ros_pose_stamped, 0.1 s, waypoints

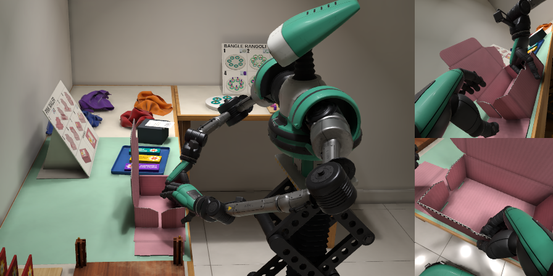R 396 -57 826, -25 44 -86, 96 0 -28, 0, tips 15 41 124, 19 54 124, 4 55 124, -13 54 121, -27 53 109. L 435 113 898, 36 -57 -74, -34 66 -67, 73, tips 14 -2 124, 22 -91 126, 4 -90 125, -13 -91 122, -28 -92 108. Base. Camera 627 1631 1688, -17 -92 -35, -99 17 3
right_pose: {position: {x: 0.3956, y: -0.0571, z: 0.8263}, orientation: {x: -0.704, y: -0.660, z: -0.061, w: 0.257}}
right_gripper: {position: 0.0000}
right_thumb: {thumb_x: 0.0147, thumb_y: 0.0413, thumb_z: 0.1240}
right_index: {index_x: 0.0192, index_y: 0.0539, index_z: 0.1243}
right_middle: {middle_x: 0.0044, middle_y: 0.0549, middle_z: 0.1243}
right_ring: {ring_x: -0.0125, ring_y: 0.0542, ring_z: 0.1211}
right_little: {little_x: -0.0272, little_y: 0.0530, little_z: 0.1095}
left_pose: {position: {x: 0.4350, y: 0.1127, z: 0.8982}, orientation: {x: -0.230, y: 0.904, z: -0.343, w: 0.112}}
left_gripper: {position: 0.0734}
left_thumb: {thumb_x: 0.0144, thumb_y: -0.0023, thumb_z: 0.1237}
left_index: {index_x: 0.0218, index_y: -0.0911, index_z: 0.1256}
left_middle: {middle_x: 0.0036, middle_y: -0.0903, middle_z: 0.1252}
left_ring: {ring_x: -0.0129, ring_y: -0.0907, ring_z: 0.1216}
left_little: {little_x: -0.0275, little_y: -0.0922, little_z: 0.1081}
base: {forward: 0.0000, left: 0.0000, turn_left: 0.000}

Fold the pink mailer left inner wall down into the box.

right_pose: {position: {x: 0.3950, y: -0.0579, z: 0.8216}, orientation: {x: -0.705, y: -0.657, z: -0.055, w: 0.261}}
right_thumb: {thumb_x: 0.0171, thumb_y: 0.0702, thumb_z: 0.1100}
right_index: {index_x: 0.0200, index_y: 0.0396, index_z: 0.1187}
right_middle: {middle_x: 0.0048, middle_y: 0.0459, middle_z: 0.1196}
right_ring: {ring_x: -0.0119, ring_y: 0.0503, ring_z: 0.1199}
right_little: {little_x: -0.0270, little_y: 0.0539, little_z: 0.1095}
left_pose: {position: {x: 0.4252, y: 0.1369, z: 0.8979}, orientation: {x: -0.345, y: 0.847, z: -0.373, w: 0.158}}
left_gripper: {position: 0.0721}
left_thumb: {thumb_x: 0.0154, thumb_y: -0.0033, thumb_z: 0.1247}
left_index: {index_x: 0.0208, index_y: -0.0901, index_z: 0.1257}
left_middle: {middle_x: 0.0036, middle_y: -0.0902, middle_z: 0.1255}
left_ring: {ring_x: -0.0130, ring_y: -0.0890, ring_z: 0.1218}
left_little: {little_x: -0.0279, little_y: -0.0923, little_z: 0.1082}
base: {forward: 0.0001, left: -0.0002, turn_left: -0.001}
